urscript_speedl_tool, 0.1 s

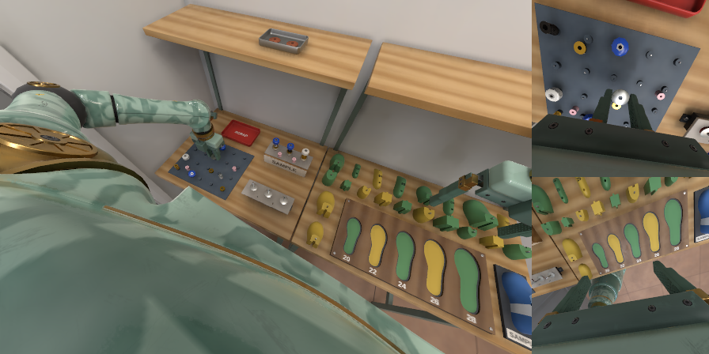R 402 339 113, 0 100 0, 84 0 -54, 110. L -211 575 445, 0 100 1, 90 1 -44, 29. Base. Head 32 59. Camera 631, 0 86 51, 100 0 0

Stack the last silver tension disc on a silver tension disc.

speedl(in_tool([0.000, 0.000, 0.000, 0.00, 0.00, 0.00]), a=5) # right
rq_move(0) # right
speedl(in_tool([-0.056, 0.234, -0.050, 0.00, 0.00, 0.00]), a=5) # left
rq_move(210) # left
set_base([0.000, 0.000, 0.00])
set_head([0.00, 0.00])
